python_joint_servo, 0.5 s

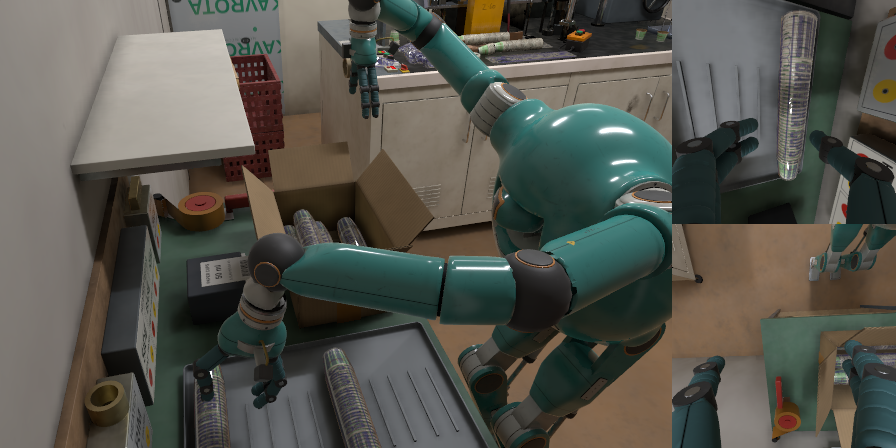R joints 134 108 -75 113 119 -114 -50, 355 -383 283, 0 -2 -100, 0 100 -2, 126, tips 0 -75 146, 12 74 147, -12 74 147. L joints 114 53 -82 58 -90 74 31, 724 241 107, 33 1 -94, 94 0 33, 56, tips 0 37 145, 12 -36 146, -12 -36 147. Torso joints 410. Base. Camera 699 753 727, -20 -81 -56, -97 24 0
right.servo_j([2.331, 1.876, -1.313, 1.972, 2.082, -1.993, -0.869])
right.gripper.move(0.126)
right.move_thumb(0.000, -0.075, 0.146)
right.move_index(0.012, 0.074, 0.147)
right.move_middle(-0.012, 0.074, 0.147)
left.servo_j([1.982, 0.929, -1.439, 1.008, -1.564, 1.283, 0.534])
left.gripper.move(0.056)
left.move_thumb(0.000, 0.037, 0.145)
left.move_index(0.012, -0.036, 0.146)
left.move_middle(-0.012, -0.036, 0.147)
torso.move(0.410)
base.move(0.000, 0.000, 0.000)

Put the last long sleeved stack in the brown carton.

left.servo_j([1.954, 0.884, -1.435, 0.911, -1.571, 1.235, 0.479])
left.gripper.move(0.055)
